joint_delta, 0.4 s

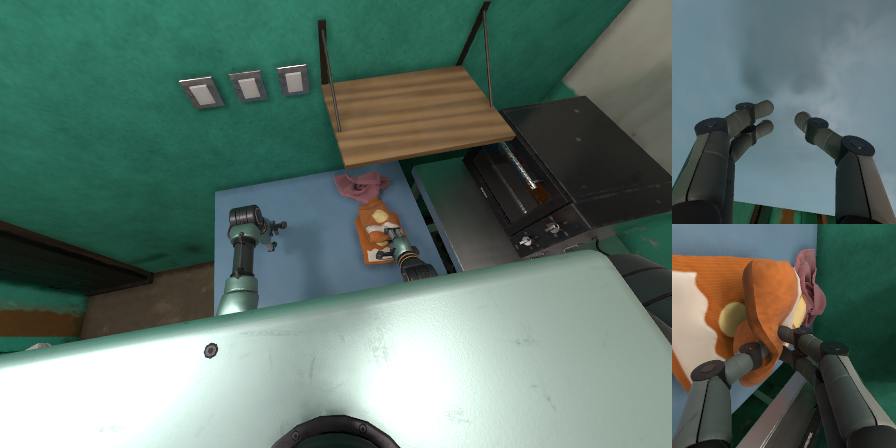R joints -35 2 109 -2 -19 4, 395 -248 141, 82 -1 -58, 58 0 82, 1, tips 0 -19 144, 12 0 146, -12 -3 145. L joints 6 -8 78 -2 -76 0, 476 162 70, 14 -9 -99, -99 1 -14, 21, tips 0 20 145, 12 -19 147, -12 -19 147. Torso joints 926. Base. Head -10 64. Camera 113 -11 866, 43 -8 -90, -17 -99 0

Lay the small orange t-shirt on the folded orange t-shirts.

R489498455490555508499t500520492i500484491m500485491 L500500500500500500499t500500501i500500500m500500500 B500500500
